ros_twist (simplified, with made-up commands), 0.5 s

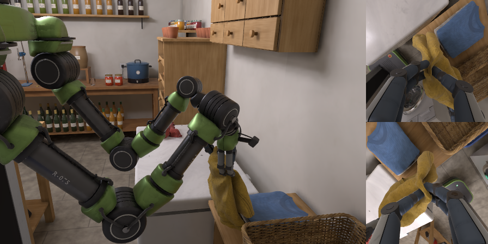R 615 -64 1095, 11 8 -99, -55 -82 -12, 0, tips 0 -12 144, 12 2 147, -12 5 147. L 608 71 1098, 13 -6 -99, 76 -63 14, 1, tips 0 14 146, 12 -4 148, -12 -5 147. Base. Camera 376 -730 1484, 14 94 -32, 99 -14 1

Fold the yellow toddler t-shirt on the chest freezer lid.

right_twist: {linear: {x: -0.071, y: -0.004, z: -0.019}, angular: {x: -0.01, y: 0.05, z: 0.00}}
right_gripper: {position: 0.000}
right_thumb: {thumb_x: 0.000, thumb_y: 0.000, thumb_z: 0.000}
right_index: {index_x: 0.000, index_y: 0.000, index_z: 0.000}
right_middle: {middle_x: 0.000, middle_y: 0.000, middle_z: 0.000}
left_twist: {linear: {x: -0.071, y: -0.004, z: -0.018}, angular: {x: 0.01, y: 0.05, z: 0.00}}
left_gripper: {position: 0.000}
left_thumb: {thumb_x: 0.000, thumb_y: 0.000, thumb_z: 0.000}
left_index: {index_x: 0.000, index_y: 0.000, index_z: 0.000}
left_middle: {middle_x: 0.000, middle_y: 0.000, middle_z: 0.000}
cmd_vel: {linear: {x: 0.000, y: 0.000}, angular: {z: 0.000}}
